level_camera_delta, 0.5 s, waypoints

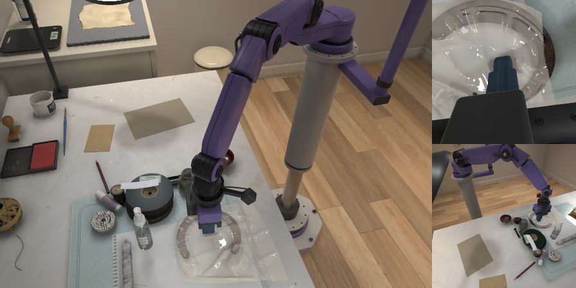R -11 707 434, 0 100 0, -12 0 99, 0. Camera 1486, 1 70 71, 100 -1 0

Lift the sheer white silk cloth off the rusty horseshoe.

R505494463500500500500
